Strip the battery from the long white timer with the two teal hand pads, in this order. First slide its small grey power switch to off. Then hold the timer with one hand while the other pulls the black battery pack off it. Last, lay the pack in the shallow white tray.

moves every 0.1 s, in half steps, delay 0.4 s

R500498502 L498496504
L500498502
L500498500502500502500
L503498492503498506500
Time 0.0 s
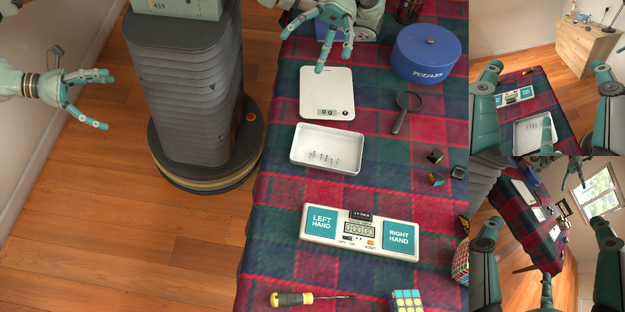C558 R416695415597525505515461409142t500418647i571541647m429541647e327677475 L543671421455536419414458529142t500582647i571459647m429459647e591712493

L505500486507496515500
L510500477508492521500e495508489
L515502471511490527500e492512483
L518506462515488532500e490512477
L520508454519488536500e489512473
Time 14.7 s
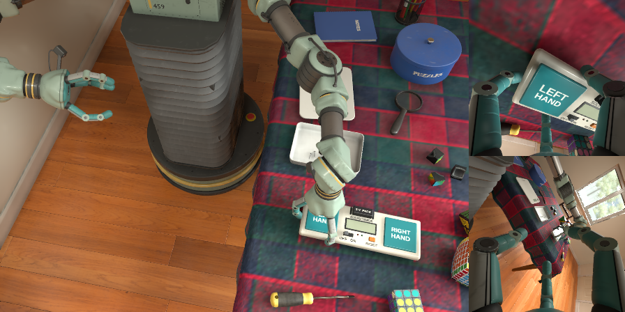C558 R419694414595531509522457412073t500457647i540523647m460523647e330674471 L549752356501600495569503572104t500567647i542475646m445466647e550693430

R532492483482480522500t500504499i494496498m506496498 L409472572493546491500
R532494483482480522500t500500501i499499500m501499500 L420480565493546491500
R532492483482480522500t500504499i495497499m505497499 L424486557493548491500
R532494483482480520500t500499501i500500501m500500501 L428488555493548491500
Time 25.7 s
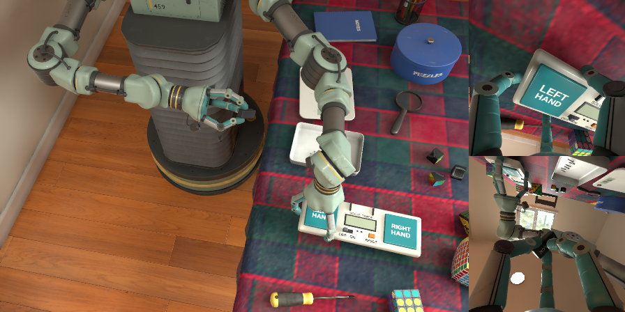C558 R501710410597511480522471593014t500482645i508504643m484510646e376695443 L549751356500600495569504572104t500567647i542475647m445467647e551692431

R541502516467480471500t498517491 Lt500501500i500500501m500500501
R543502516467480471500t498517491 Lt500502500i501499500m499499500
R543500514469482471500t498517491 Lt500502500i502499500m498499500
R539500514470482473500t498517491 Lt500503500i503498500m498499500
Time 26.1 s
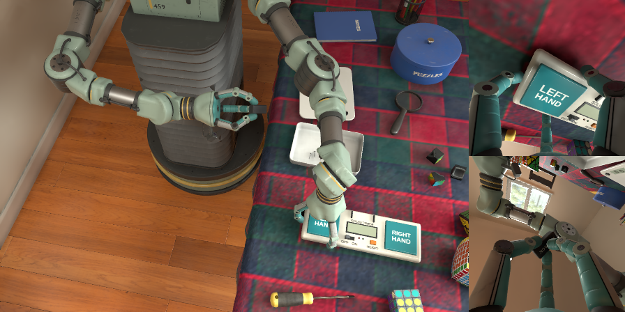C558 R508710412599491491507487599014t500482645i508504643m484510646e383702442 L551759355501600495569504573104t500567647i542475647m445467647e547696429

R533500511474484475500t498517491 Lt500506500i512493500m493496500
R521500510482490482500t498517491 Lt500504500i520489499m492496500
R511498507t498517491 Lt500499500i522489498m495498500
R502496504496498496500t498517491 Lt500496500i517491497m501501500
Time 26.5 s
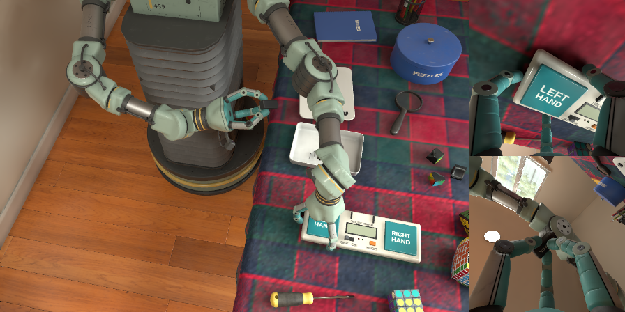C558 R515710415596474506495505600014t500482645i508504643m484510646e395708443 L550760355501600495569503573110t500570647i543474647m442465647e545697429

Rt498517491 Lt500496500i504498499m504503500
Rt498517491 Lt500497500i497502501m504503500
Rt498517491 Li494503502
R500496504t498517491 Lm501501500
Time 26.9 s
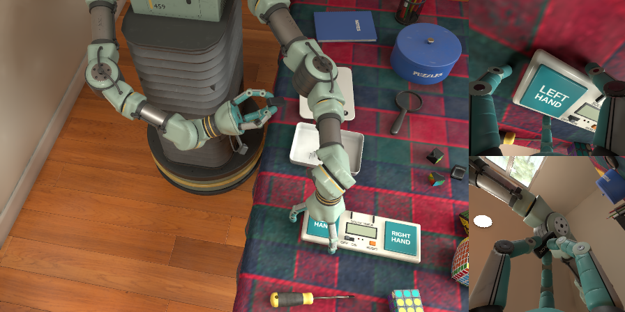C558 R519711416593466515490516598014t500482645i508504643m484510646e406712444 L551760355501600495569503573132t500574647i563464646m434462647e545697429

Rt498517491
R500496504t498517491 L499494506i499501500
R500496504t498517491 L499494508
Rt498517491 Lt500496501i493504501m507504501
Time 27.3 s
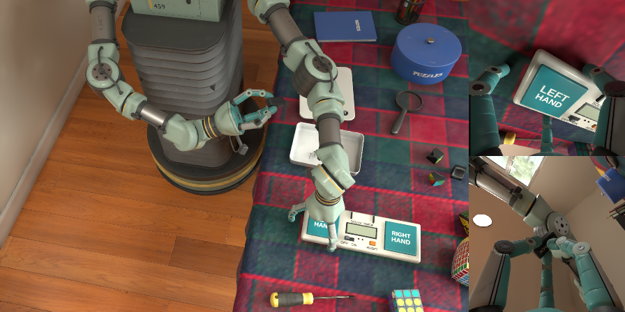C558 R519710416593466515490516598014t500482645i508504643m484510646e407712444 L550760355501600495569503573126t500571646i562464647m439465647e545697429

Rt498517491 Lt500489502i485509502m516509502
Rt498517491 Lt500501500i501500500m499500500
Rt498517491i501501501 Li505497499
Rt498517491 Lt500503499i510495498m496499499
Rt498517491 L498494504t500505499i507496499m494498499
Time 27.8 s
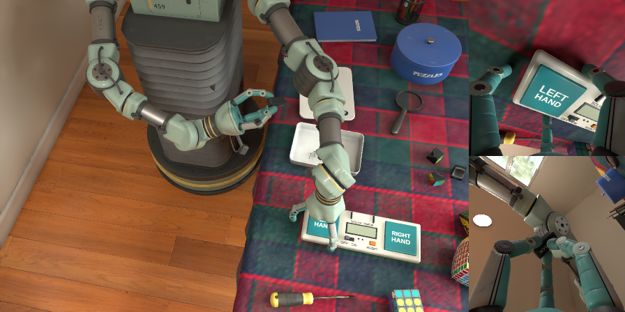C558 R519710416593466515490516598014t500482645i508504643m484510646e407712444 L551760355501600495569503573122t500569647i560465647m440465647e546697429

Rt498517491 L497480506t500503500m497498500
Rt498517491 L497458506t500492500i495503500m504503500
Rt498517491 L497430512502498502500t500484500i490506500m510506500
Rt498517491 L496410522503496508500t500486500i490506500m510506500
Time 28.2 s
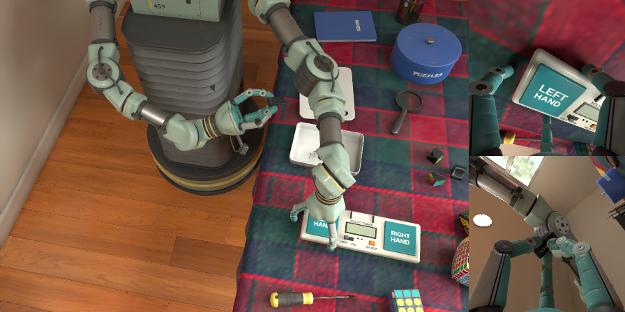C558 R519710416593466515490516598014t500482645i508504643m484510646e407712444 L551760355501600495569503573123t500570647i559466647m440465647e546697429

Rt498517491 L496406544504490518500t500504500i490506500m510506500
Rt498517491 L498414564507484529500i490506500m510506500
Rt498517491 L498424580509480535500i490506500m510506500
Rt498517491 L498430584510480539500i490506500m510506500
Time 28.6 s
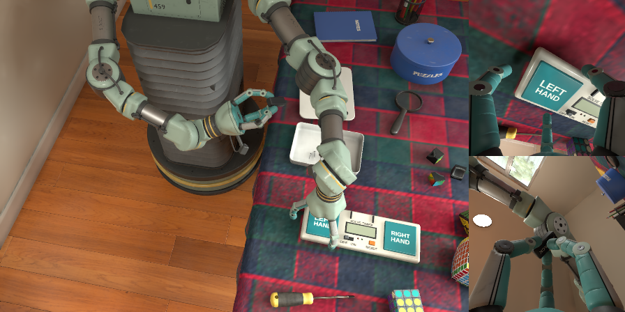C558 R519710416593466515490516598014t500482645i508504643m484510646e407712444 L550755355501600495569503573117t500565647i558467647m441466647e548694429

Rt498517491 L496434586512480539500i490506500m510506500
Rt498517491 L496434586512480539500i489506500m510506500
Rt498517491 L496436586512480539500t500494500i499500500m501500500
Rt498517491 L496436586512480539500t500481500i490505498m510505498
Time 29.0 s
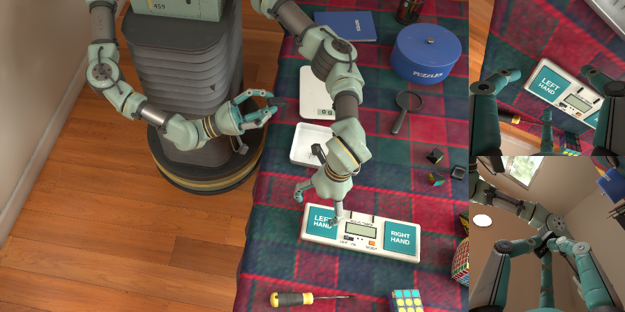C558 R519710416593466515490516598014t500482645i508504643m484510646e407712444 L550741364488599498562509578101t500568647i546474647m453473647e559689436

Rt498517491 L496436586512480541500t500489500i496502500m504502500
Rt498517491 L496436586512478541500t500486500
Rt498517491 L496436586510478539500t500488500m501501501
Rt498517491 L496436586510480539500t500488500
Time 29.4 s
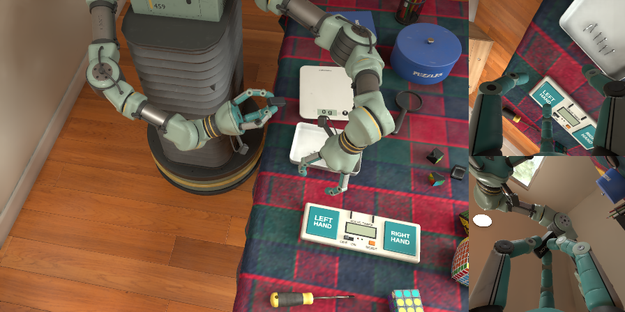C558 R519710416593466515490516598014t500482645i508504643m484510646e407712444 L549730377467594501550516585085t500568647i536479647m463479647e571689446

Rt498517491 L496436586510480539500t500488500
Rt498517491 L496438586512480541500t500493498i490506497m510506497
Rt498517491 L496438586512480539500t500483495i477513491m523513491
Rt498517491 L494440584510480539500t500496499i497502499m503501499
